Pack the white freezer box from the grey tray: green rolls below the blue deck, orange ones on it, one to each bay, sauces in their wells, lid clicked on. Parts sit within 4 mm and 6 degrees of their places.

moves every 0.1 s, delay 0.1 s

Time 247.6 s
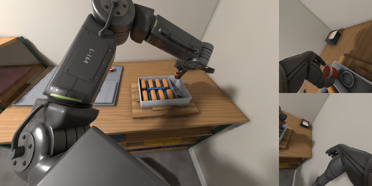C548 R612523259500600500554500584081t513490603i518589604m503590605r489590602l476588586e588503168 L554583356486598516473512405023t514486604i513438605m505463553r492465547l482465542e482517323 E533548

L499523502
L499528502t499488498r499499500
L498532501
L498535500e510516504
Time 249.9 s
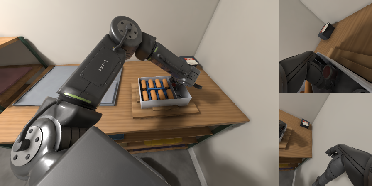C548 R612523259500600500554500584081t513490603i518589604m503590605r489590602l476588586e588503168 L554606357486598516473512405030t513491605i512432605m505463556r491465548l482466544e486531328 E533548

L499487499m500500505r500501506l500501505
L498474500m500501504
L497461500
L493454502m500500501l501500501e486477495
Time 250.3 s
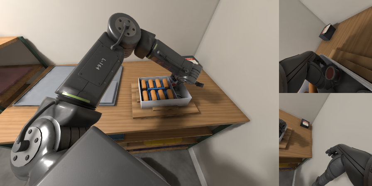C548 R612523259500600500554500584081t513490603i518589604m503590605r489590602l476588586e588503168 L554602357486598517473512405030t513490605i512432605m505464562r491466554l482467549e485529328 E533548

L478460510499501500500r500500501e473479500
L460471519498501501500e458483505
L445484527e446490509
L438492530498500500500e441496509
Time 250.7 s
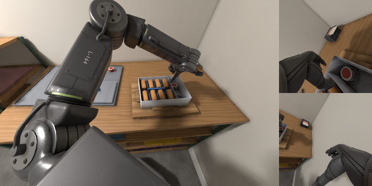C548 R612523259499600500554500584081t513490603i518589604m503590605r489590602l476588586e588503169 L546589361486598516472511405030t513490605i512432605m505463562r491466555l482468550e476522328 E533548

L436498531498500500500e440501507
L436499531498500501500e440505504
L436500531498501501500e439512503
L435500531498500501500e438520502
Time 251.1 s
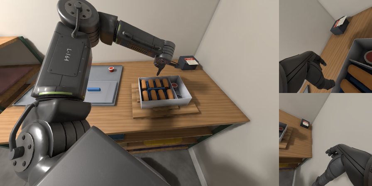C548 R613523259500600500554500584081t513490603i518589604m503590605r489590602l476588586e588503168 L526588371486598514472509405030t513490605i512432605m505463562r491466555l482468550e457521330 E533548

L435500531498500501500e438527500
L435500531498500501500e441529496
L436500531e445531493
L436500531499500501500e450531490
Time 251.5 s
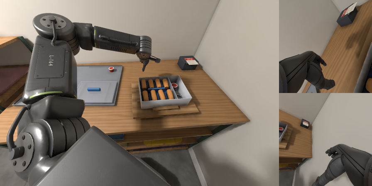C548 R613523259500600500554500584081t513490603i518589604m503590605r489590602l476588586e588503168 L505588382486598511471506405030t513490605i512432605m505463562r491466555l482468550e436529330 E533548

L436500531499500501500e456525487
L435500531498501501500e461524486
L436499530e466524486
L436499530e471520486
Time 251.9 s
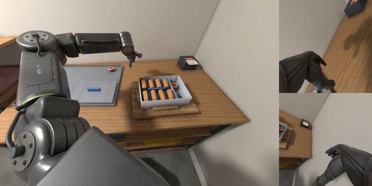C548 R613523259500600500554500584081t513490603i518589604m503590605r489590602l476588586e588503168 L484589392485598509470504405030t513490605i512432605m505463562r491466555l482468550e420538326 E533548

L436500530499500501500
L436502530
L437506530499500501500
L439512529499500500500
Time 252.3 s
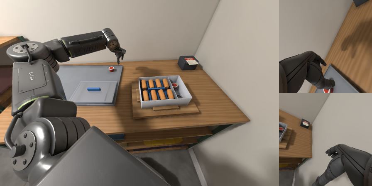C548 R613523259500600500554500584081t513490603i518589604m503590605r489590602l476588586e589503168 L463589403485599508469503405030t513490605i512432605m505463562r491466555l482468550e411544322 E533548

L446523526499501501500
L455532521499501501500
L471534514
L485530507
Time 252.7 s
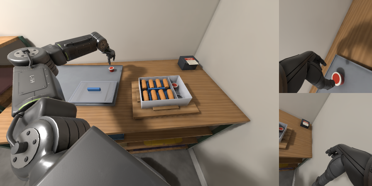C548 R613523259500600500554500584081t513490603i518589604m503590605r489590602l476588586e589503168 L445597411484599506469500405030t513490605i512432605m505463562r491466555l482468550e409548321 E533548

L495519501500500500500
L499509499
hold
hold
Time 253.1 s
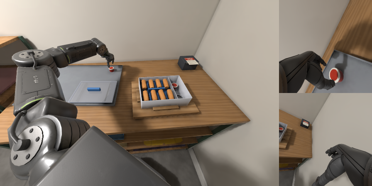C548 R613523259500600500554500584081t513490603i518589604m503590605r489590602l476588586e589502168 L443603412484599506468500405030t513490605i512432605m505463562r491466555l482468550e409550321 E533548

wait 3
L501499498
L502498498
L502498498
hold
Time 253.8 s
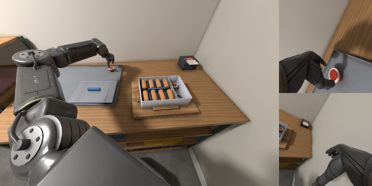C548 R613523259500600500554500584081t513490603i518589604m503590605r489590602l476588586e589502168 L443603412484599506468500405030t513490605i512432605m505463562r491466555l482468550e409550321 E533548

hold
hold
L498507497500499501500t500502500i500497500
L497516496
L497521496
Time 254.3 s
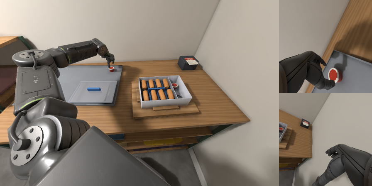C548 R613523259500600500554500584081t513490603i518589604m503590605r489590602l476588586e589502168 L443604412484599505469500405032t513491605i512430606m505463562r491466555l482468550e409550321 E533548

L498521498
L499515499
hold
hold
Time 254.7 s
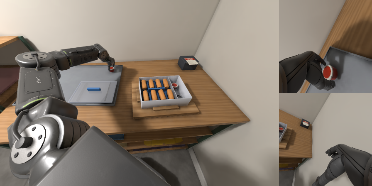C548 R613523259500600500554500584081t513490603i518589604m503590605r489590602l476588586e589502168 L442611411483598505469500405033t513492605i512429605m505463562r491466555l482468550e410552321 E533548

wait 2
Lt500494500i500505500
Lt500489500i500511500
Lt500488500i500511500
Lt500489500i500512500
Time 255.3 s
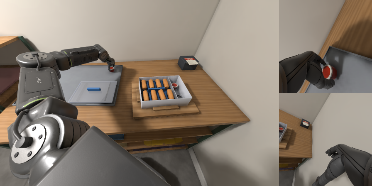C548 R613523259500600500554500584081t513490603i518589604m503590605r489590602l476588586e589502168 L442611412483598505469500405026t513487605i512434606m505463562r491466555l482468550e410552322 E533548

Lt500498499i501505499
Lt501494499i502509498m500500498r500500498l500499499
Lt501489498i502513497m500500497l500500498
Lt501487498i501511498r500500497
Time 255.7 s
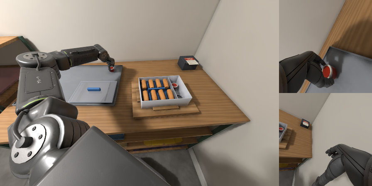C548 R613523259500600500554500584081t513490603i518589604m503590605r489590602l476588586e589502168 L442611412483598505469500405023t513486605i513437606m505463562r491466555l482467549e410552322 E533548

L500491498t501485497i501512497m500500497l501500498
L501478498500499500500r500500498l501499498
L508463493500497500500m500500497r500500498
L519454486500494500500t500488498i501513498r500500498l500500498e498487497
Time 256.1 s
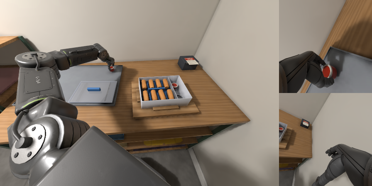C548 R613523259500600500554500584081t513490603i518589604m503590605r489590602l476588586e589502168 L442609411483598505469500405022t513485605i513437605m505463558r491466552l483467547e409551321 E533548

L532451477500492500500
L542455471500492500500m500500498r500500498l500500498
L549462466500492500500
L553467463500492500500
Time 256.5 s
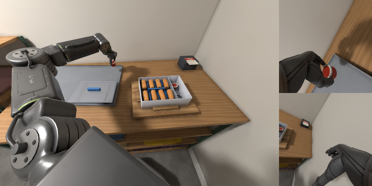C548 R613523259500600500554500584081t513490603i518589604m503590605r489590602l476588586e589502169 L451594406483598504477500403022t513485605i512437605m505463556r492467550l482467545e408548320 E533548

L556473461500493500500m500499498r500499499l500499499
L558478460499493500500e521481512
L559484459499494500500e527478514
L560490458499495500500e532472514
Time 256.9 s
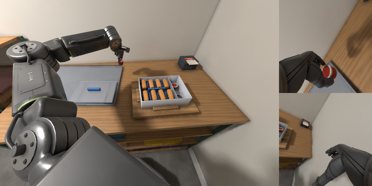C548 R613523259500600500554500584081t513490603i518589604m503590605r489590602l476588586e589502169 L469585394483598503485501401022t513485605i512437605m505462553r492466548l482466543e412543323 E533548

L560494458500496500500r500499499l500499499e535468512
L560498457499497500500e543461510
L559499458499497500500e549456507
L559499458e554456504
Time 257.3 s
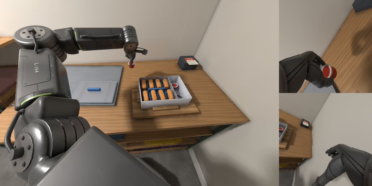C548 R613523259500600500554500584081t513490603i518589604m503590605r489590602l476588586e588503168 L489582380483598502490500401022t513485605i512437605m505462553r492465548l482465543e423533327 E533548

L558499459e558458500
L558499458500501500500e559464497
L559499458e562467493
L559499458500503499500e562472490
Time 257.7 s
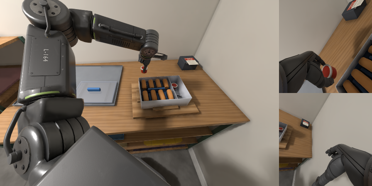C548 R613523259500600500554500584081t513490603i518589604m503590605r489590602l476588586e588503168 L509583367482598502491500400022t513485605i512437605m505462553r492465547l482465542e442519327 E533548

L559499459500504499500e563474485
L558499459500505499500e561481484
L558499459499505500500e558489484
L558499458499506500500e557493482
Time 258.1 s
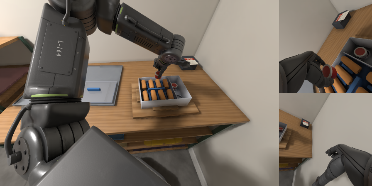C548 R612523259500600500554500584081t513490603i518589604m503590605r489590602l476588586e588503168 L528582353483598503488501401022t513485605i512437605m505462553r492465547l482465542e462510323 E533548

L558501459499507499500e555497481
L557503460500508499500
L547509466500508499500
L531516476500508499500
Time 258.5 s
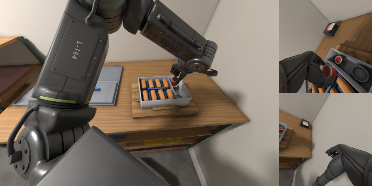C548 R612523259500600500554500584081t513490603i518589604m503590605r489590602l476588586e588502169 L548583340482598503481500402022t513485605i512437605m505462553r492465547l482465542e481508317 E533548

L515517487500507499500
L505512495
hold
hold
